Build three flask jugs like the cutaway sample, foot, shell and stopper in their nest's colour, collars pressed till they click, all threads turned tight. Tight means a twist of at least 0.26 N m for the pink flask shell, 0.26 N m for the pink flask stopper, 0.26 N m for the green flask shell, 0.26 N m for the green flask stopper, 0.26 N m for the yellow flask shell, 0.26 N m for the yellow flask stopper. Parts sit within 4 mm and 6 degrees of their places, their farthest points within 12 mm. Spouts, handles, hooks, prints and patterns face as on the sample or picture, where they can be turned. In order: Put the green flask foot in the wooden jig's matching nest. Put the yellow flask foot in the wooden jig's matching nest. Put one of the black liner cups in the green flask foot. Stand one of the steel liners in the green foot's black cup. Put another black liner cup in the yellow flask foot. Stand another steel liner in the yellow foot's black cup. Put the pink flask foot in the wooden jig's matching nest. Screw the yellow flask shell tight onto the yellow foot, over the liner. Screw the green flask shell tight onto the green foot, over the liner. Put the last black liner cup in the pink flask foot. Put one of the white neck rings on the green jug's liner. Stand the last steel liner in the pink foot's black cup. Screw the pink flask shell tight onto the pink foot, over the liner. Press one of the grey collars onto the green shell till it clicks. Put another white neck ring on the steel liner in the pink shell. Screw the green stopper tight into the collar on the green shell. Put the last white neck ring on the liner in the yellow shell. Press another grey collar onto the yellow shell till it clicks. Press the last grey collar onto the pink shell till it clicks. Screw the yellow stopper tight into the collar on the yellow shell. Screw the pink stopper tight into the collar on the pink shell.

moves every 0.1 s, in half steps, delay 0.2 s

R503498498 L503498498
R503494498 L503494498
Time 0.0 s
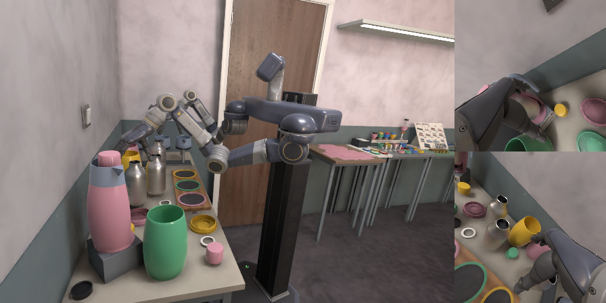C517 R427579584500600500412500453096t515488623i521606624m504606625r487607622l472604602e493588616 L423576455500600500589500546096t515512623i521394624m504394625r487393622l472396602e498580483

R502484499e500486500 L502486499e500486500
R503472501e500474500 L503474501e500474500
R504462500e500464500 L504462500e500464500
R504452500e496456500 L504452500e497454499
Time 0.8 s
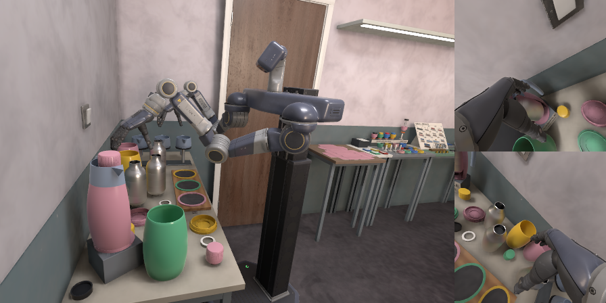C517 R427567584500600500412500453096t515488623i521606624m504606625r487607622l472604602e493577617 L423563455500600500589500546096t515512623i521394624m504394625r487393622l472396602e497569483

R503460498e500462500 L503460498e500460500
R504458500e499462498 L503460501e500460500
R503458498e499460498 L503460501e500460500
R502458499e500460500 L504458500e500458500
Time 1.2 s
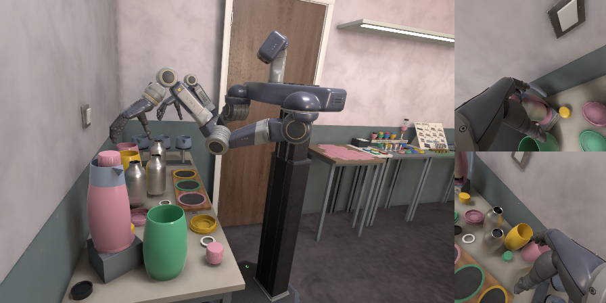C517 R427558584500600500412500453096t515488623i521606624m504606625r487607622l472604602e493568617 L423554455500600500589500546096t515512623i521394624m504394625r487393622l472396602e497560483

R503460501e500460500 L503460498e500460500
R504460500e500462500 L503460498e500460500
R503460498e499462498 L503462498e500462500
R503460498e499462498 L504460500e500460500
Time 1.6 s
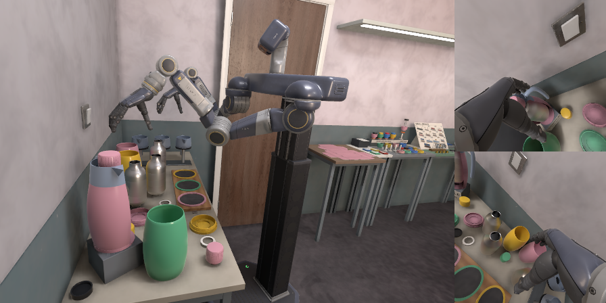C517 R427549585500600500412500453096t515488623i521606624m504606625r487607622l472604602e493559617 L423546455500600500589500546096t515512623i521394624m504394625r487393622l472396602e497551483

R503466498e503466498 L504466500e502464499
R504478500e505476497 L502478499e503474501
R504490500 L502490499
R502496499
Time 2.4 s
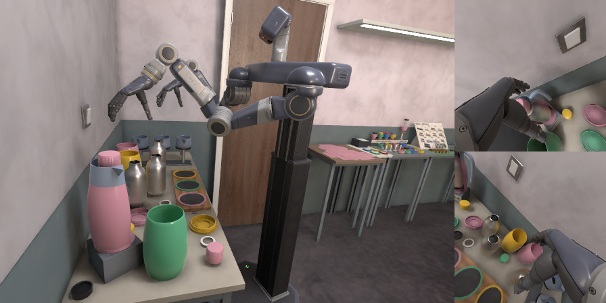C517 R427541585500600500412500453096t515488623i521606624m504606625r487607622l472604602e493549616 L423538455500600500589500546096t515512623i521394624m504394625r487393622l472396602e498541483

Rt500497499i500504498m500502499
Rt499489495i500513494m500508496r500505498l500502499
Rt499482489i500519488m500515490r500512493l499507495
Rt501481486i500519486m500515489r500520487l498515488
Rt500486488i500513488m500515488r500514489l498516485
Rt500493493m500510492l499512489
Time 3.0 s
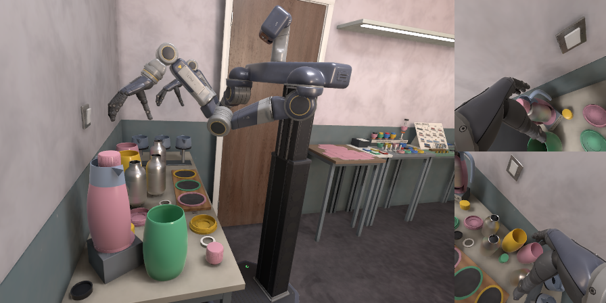C517 R427541585500600500412500453096t514477618i521617619m504614621r487612619l472607601e493549616 L423538455500600500589500546096t515512623i521394624m504394625r487393622l472396602e498541483

Rt499497497m500506495r500506494
Rt501499499l499504495
R505496497t501503503i500495504m500496504r500496504l501496504 L505500497
R506486490500498500500t501511509i500487510m500488510r500489509l502491509 L515504489
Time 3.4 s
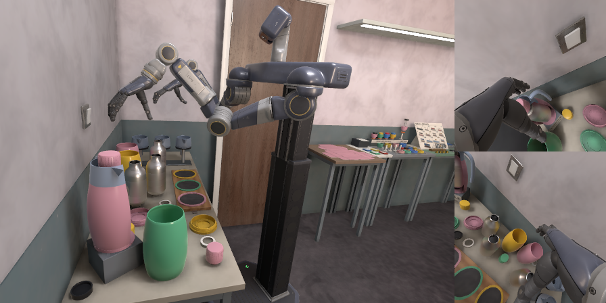C517 R427541584500600500412500453096t514464607i521629607m504629609r487627607l470622587e493549616 L423537455500600500589500546096t515512623i521394624m504394625r487393622l472396602e498541483

R508470477500496500500t500512510i500488510m500488510r500488509 L526512476500498500500
R511448459500494500500t500510507i500495504m500494504r500495504l501497503 L544522457500494500500
R515432446501492502500t500503503r500497502l500499501e470438512 L561532441500492500500
R517442436498492501500t500502501i500495502m500497501l500499501e480434514 L570538433500492500500
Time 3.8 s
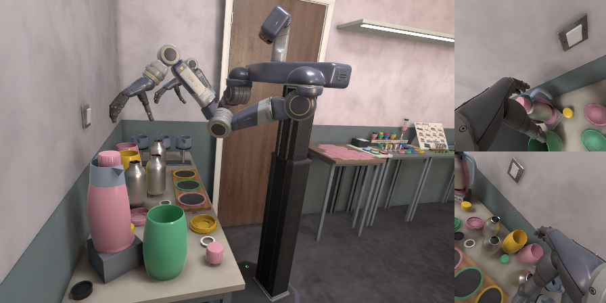C517 R428538582500600500412500452096t515472614i521619616m504620617r487620613l472615594e491547617 L425539453500600500588500547096t515512623i521394624m504394625r487393622l472396602e498543483

R517468433498494501500t500495496i500497502m500498502e482458505 L574540431500492500500
R517508436500496500500t500500499 L574540431500492500500
R517542436500496500500t500507503i500498501m500499500 L573540429500492500500
R516568434t500520507i500491503m500495501 L571540430500492500500
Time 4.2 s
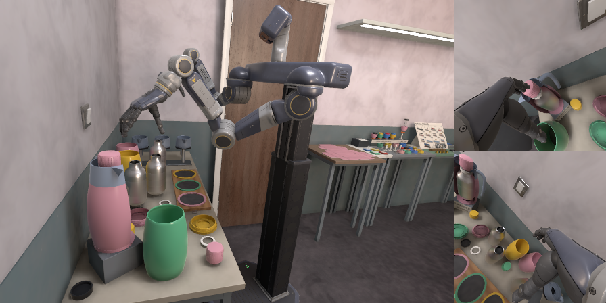C517 R430527569500600500415500447096t515476617i521615618m504617619r487617615l472614595e486535619 L439547439500600500585500552096t515512623i521394624m504394625r487393622l472396602e503554479

R516580434t500501500i500501499m500500501 L573540429499492498500
R516584434t500494498i500504499m500501500 L573540429501492497500e520530478
R516584434 L573538429502492499500
R517584436e510554474 L574538431500492500500
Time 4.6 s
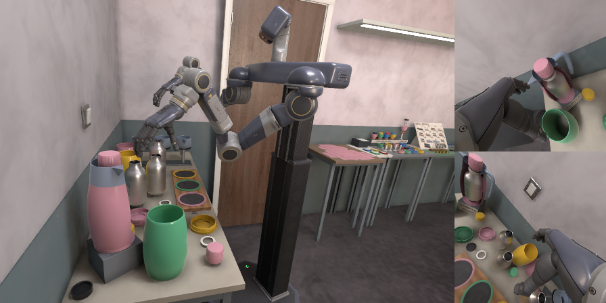C517 R433541555500600500416500446096t515487621i521610620m504614620r487617615l472614595e484544615 L454556423500600500582501558096t515512623i521394624m504394625r487393622l472396602e508564473

R518584435e512552473 L574540431500492500500
R518584435e512554468 L573540429500492500500
R516584434e512554464 L571540430500492500500
R514584435e517562453 L570540433500492500500
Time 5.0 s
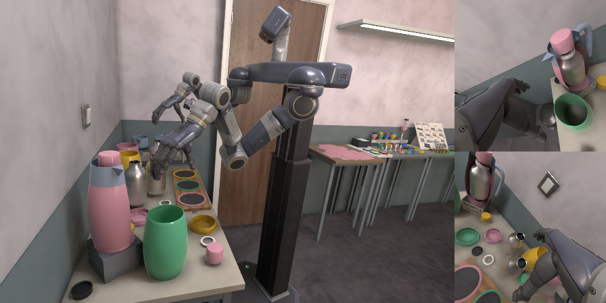C517 R436560540500600500416500446096t515478618i521616619m504616619r487617615l472614595e486557609 L470565407500600500578500562096t515512623i521394624m504394625r487393622l472396602e513570468

R516584434 L564536439500492500500
R516584434 L548526455499494498500
R517584436 L530516472
R515586437 L515506487500498500500
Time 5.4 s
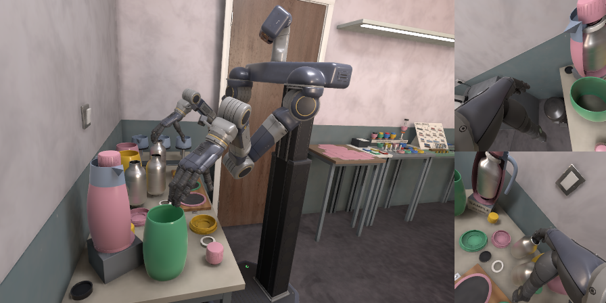C517 R439579525500600500416500446096t515478618i521616619m504616619r487617615l472614595e490570599 L484574393500600501574500567096t515512623i521394624m504394625r487393622l472396602e517575461

R513586438 L507500496
R515586437e513526465
R515584437e510522465
R515584437e511524459
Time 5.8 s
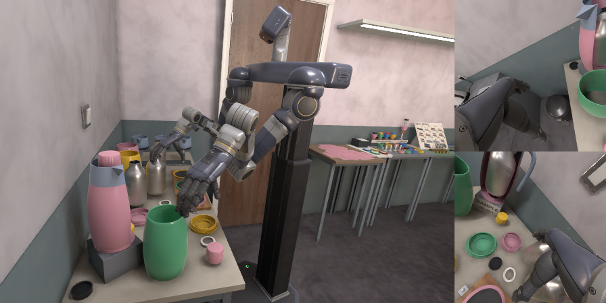C517 R442598511500600500416500446096t515478618i521616619m504616619r487617615l472614595e495579590 L488576388500600501573500568096t515512623i521394624m504394625r487393622l472396602e518576459

R517584436e512524456
R517586436
R514586435
R512584436
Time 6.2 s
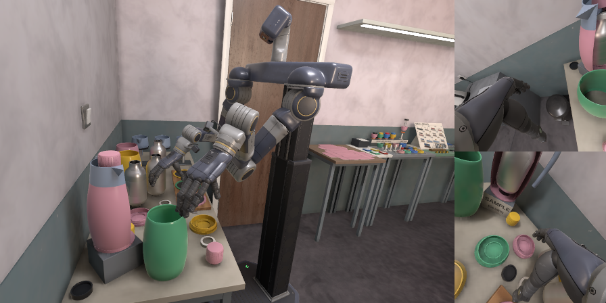C517 R445618496500600500416500446096t515478618i521616619m504616619r487617615l472614595e497584581 L488576388500600500573500568096t515512623i521394624m504394625r487393622l472396602e518576459

R512582440
R513576454
R508562470
R501536486
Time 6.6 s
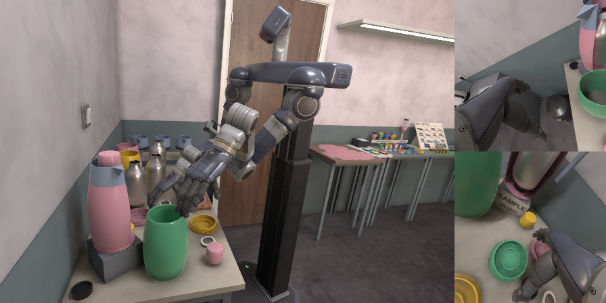C517 R447637482500600500416500445096t515478618i521616619m504616619r487617615l472614595e501589569 L488576388500600500573500568096t515512623i521394624m504394625r487393622l472396602e518576459

hold
hold
R501498502
hold
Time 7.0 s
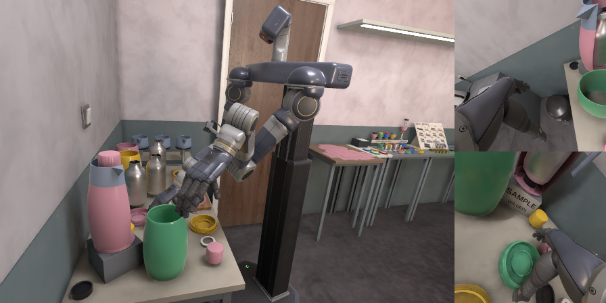C517 R448646477500600500416500446096t515478618i521616619m504616619r487617615l472614595e501590564 L488576388500600500573500568096t515512623i521394624m504394625r487393622l472396602e518576459

hold
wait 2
R502496503
L504498503
hold
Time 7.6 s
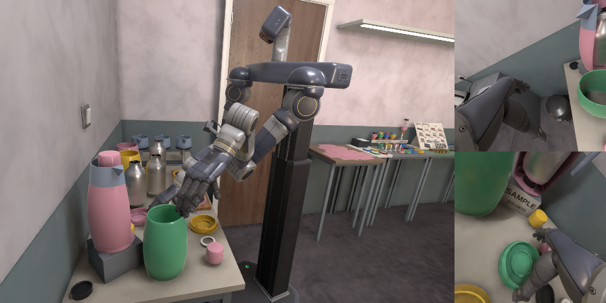C517 R448646477500600500416500446096t515478618i521616619m504616619r487617615l472614595e502590564 L488576388500600500573500568096t515512623i521394624m504394625r487393622l472396602e518576459

hold
hold
R502508503
R502518503
R504524503
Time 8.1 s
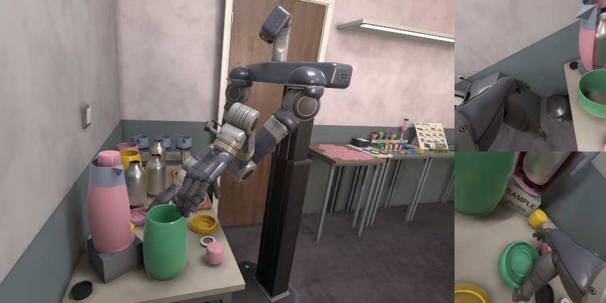C517 R448646478500600500416500446096t515478618i521616619m504616619r487617615l472614595e502590565 L489576389500600500573500568096t515512623i521394624m504394625r487393622l472396602e518576459

R504526503
R501520502
R501512502
R501506502
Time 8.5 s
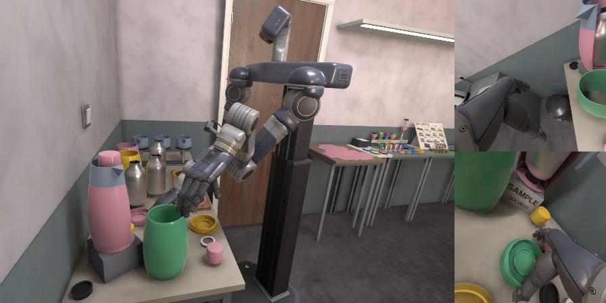C517 R448651478500600500416500446096t515478618i521616619m504616619r487617615l472614595e503590564 L489576389500600500573500568096t515512623i521394624m504394625r487393622l472396602e518576459

R503502501
hold
Rt500505502i500493503m500497502r500497503l500496503
Rt500512506i500486507m500489506r500489506l500489508
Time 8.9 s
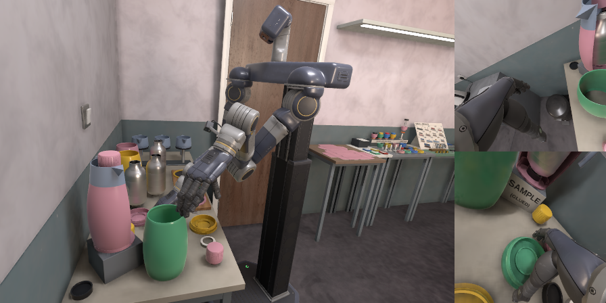C517 R448653478500600500416500446096t515478618i521616619m504616619r487617615l472614595e503590564 L489576389500600500573500568096t515512623i521394624m504394625r487393622l472396602e518576459

Rm500489506r500488505
Rt500505503i500495503m500490504r500494503l500495503
Rt500504501i500499500m500501499r500495501l500497502
Rt500514503i500496501m500500499
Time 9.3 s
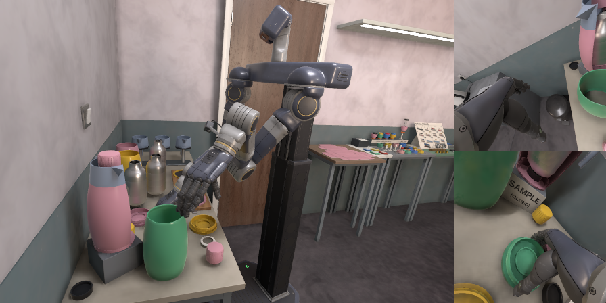C517 R448652478500600500416500446096t515485622i521607624m504608624r487608621l472605602e503590564 L489576389500600500573500568096t515512623i521394624m504394625r487393622l472396602e518576459

Rt500523505i500492502m500498500
Rt500525505i500490503m500495501
Rt500526505i499486504m500491502r500496501l500499500
Rt500524505i499487504l500497502
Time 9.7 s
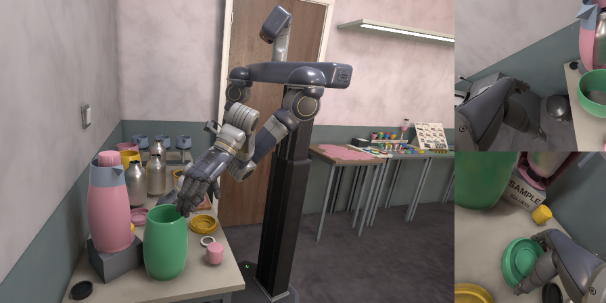C517 R448652478499600500416499446096t515486622i521606624m504608624r487604621l472601604e503590564 L489576389500600500573500568096t515512623i521394624m504394625r487393622l472396602e518576459

Rt500522505i499489503m500493501
Rt500525505i500488503m501493501
Rt500528505i500487503
Rt500529505m501492501
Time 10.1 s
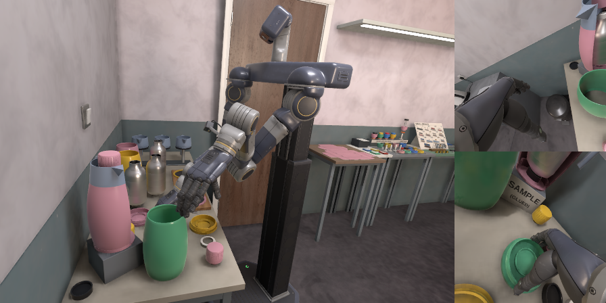C517 R448652478500600500416499446096t515486622i521604625m504606625r487603622l472599605e503590564 L489576388500600501573500568096t515512623i521394624m504394625r487393622l472396602e518576459

Re511504491
Re533508481
Re540508477
Re534506479
Re526504481
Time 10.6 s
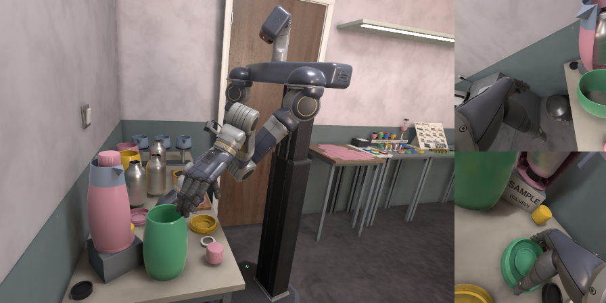C517 R448652478500600500416500446096t515486622i522604625m504606625r487602622l472598605e506591562 L489576389500600500573500568096t515512623i521394624m504394625r487393622l472396602e518576459

Re519502485
Re514502488
hold
Re505500493
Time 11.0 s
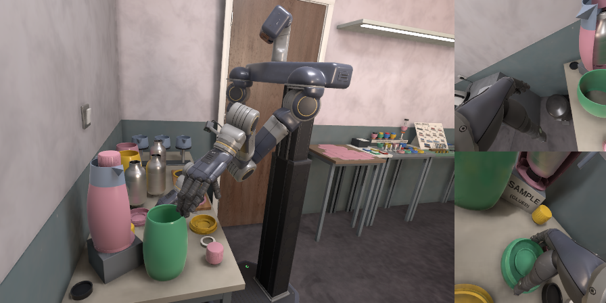C517 R448652478500600500416499446096t515486622i522604625m504606625r487602622l472598605e513592558 L489576388500600500573500568096t515512623i521394624m504394625r487393622l472396602e518576459

R502500503
R504490503
R502476503
R500452504500502500500
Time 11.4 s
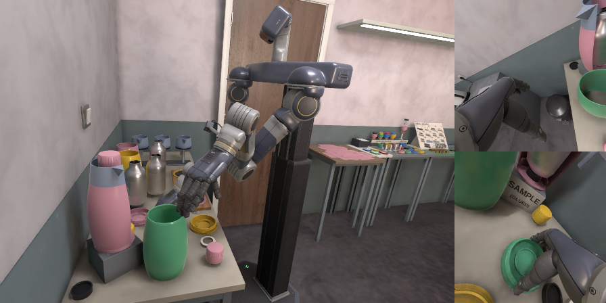C517 R448652478500600500416500446096t515486622i522604625m504606625r487602622l472598605e515592557 L489576388500600500573500568096t515512623i521394624m504394625r487393622l472396602e519576459

R500432509500506500500
R503420521500516500500
R505412534502524499500
R505408541502530499500t501529505i498489503m500493501
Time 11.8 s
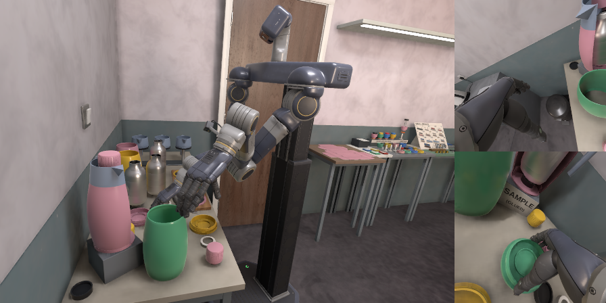C517 R448642479500600500415500448096t515486622i522604625m504606625r487602622l472598605e517592556 L489576389500600501573500568096t515512623i521394624m504394625r487393622l472396602e519576459

R505408545500532500500
R503412546500530500500
R504418548502528499500
R504432555503526501500
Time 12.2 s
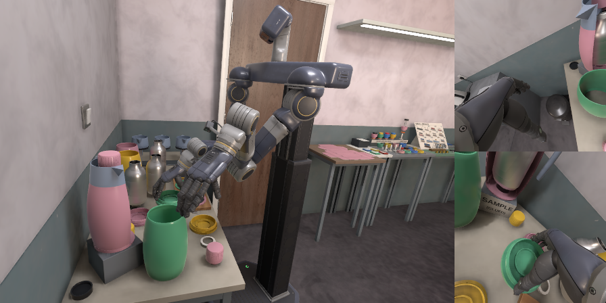C517 R449623487500600500406500467096t515487623i521604625m504606625r487602622l472598605e521592556 L489576389500600501573500568096t515512623i521394624m504394625r487393622l472396602e519576459

R504448560503522501500
R506464563502518499500
R507480570500514500500
R507498574500512500500e575488490
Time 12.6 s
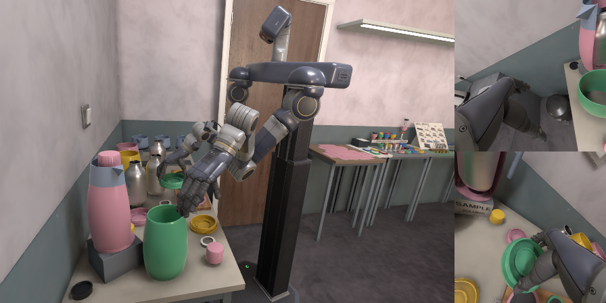C517 R450608499500600501401500486096t516487623i521605625m504606625r487602622l472598605e522592556 L489576389500600501573500568096t515512623i521394624m504394625r487393622l472396602e519576459

R507512578500508500500t499529505i499487503r501497501
R509528585
R507540590503502501500
R508546592e564472499
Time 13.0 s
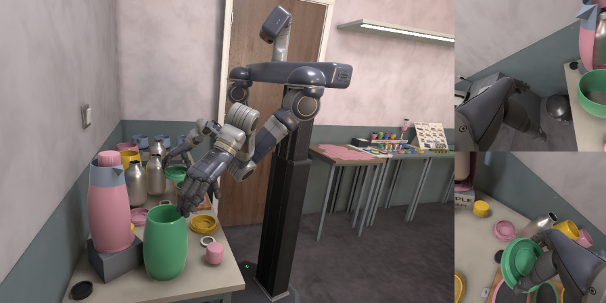C517 R451607515500600500400500495096t516487623i521605624m504606625r487603622l472598605e538589553 L489576389500600501573500568096t515512623i521394624m504394625r487393622l472396602e519576459

R508548592e546478520
R508546592e534480527
R507546595t498527505e527482519
R507546595e519488513
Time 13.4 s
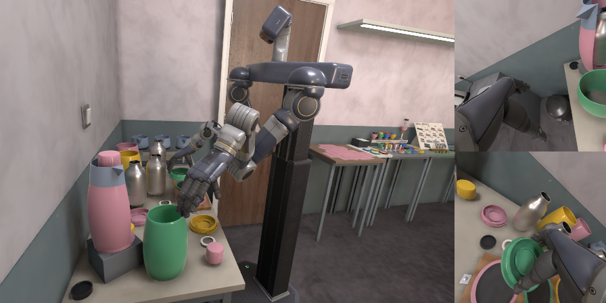C517 R453617534500600501400500495096t516487623i521605624m504607625r488603622l472598605e553582552 L489576388500600501573500568096t515512623i521394624m504394625r487393622l472396602e518576459

R508548592e513492507
R508548592
R507546590
R508548583
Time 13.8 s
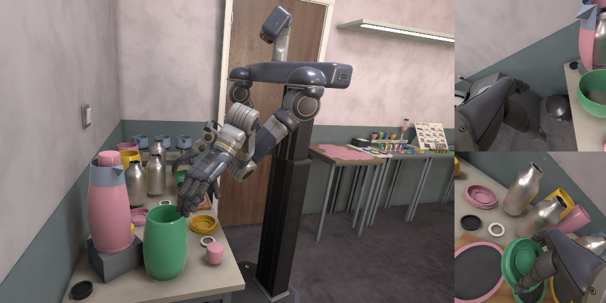C517 R454627555500600501400500495096t514487623i521605624m504607625r488603622l472598605e558579556 L489576389500600501573500568096t515512623i521394624m504394625r487393622l472396602e518576459

R507548570
R504544539
R504536511
R503520501
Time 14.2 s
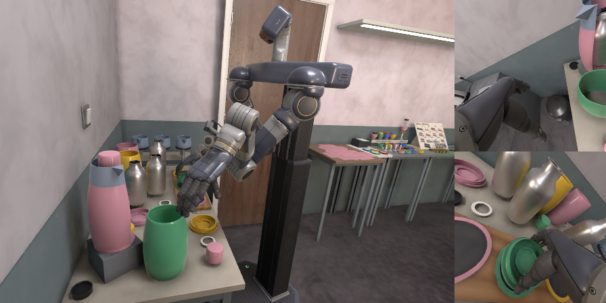C517 R456638573500600501400500496096t514487623i521605624m504607625r487603622l472598605e556580557 L489576389500600500573500568096t515512623i521394624m504394625r487393622l472396602e518576459

R502506499
hold
hold
R501502497512500500500
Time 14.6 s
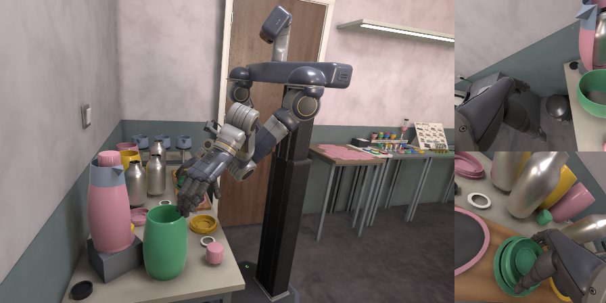C517 R456643574500600501400500496096t514487623i521605624m504607625r488603622l472598605e556581557 L489576389500600500573500568096t515512623i521394624m504394625r487393622l472396602e518576459

R497506495522500502500
R497508495517500502500
R499510498507500501500
R502508499t501527505m501492501
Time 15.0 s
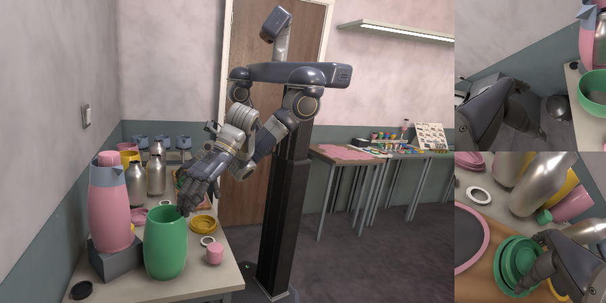C517 R455645574500599511400500496096t514487623i521605624m504607625r488603622l472598605e556580556 L489576389500600500573500568096t515512623i521394624m504394625r487393622l472396602e519576459

hold
R503502496496500500500
R501504497493500499500
R501506502491500500500
